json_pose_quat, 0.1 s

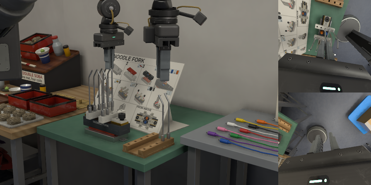R 440 -400 351, 0 0 -100, -17 -99 0, 28. L 462 160 276, 0 0 -100, -88 -47 0, 4. Base. Camera 65 -1295 549, 32 92 -24, 94 -33 0
{"right": {"position": [0.440, -0.400, 0.351], "rotation": [0.000, -0.996, 0.086, 0.003], "gripper": 0.028}, "left": {"position": [0.462, 0.160, 0.276], "rotation": [0.000, 0.859, -0.513, -0.001], "gripper": 0.004}, "base": [0.000, 0.000, 0.000]}

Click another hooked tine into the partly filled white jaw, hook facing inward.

{"right": {"position": [0.440, -0.402, 0.351]}, "left": {"position": [0.461, 0.161, 0.273], "rotation": [0.000, 0.859, -0.513, -0.003], "gripper": 0.000}}
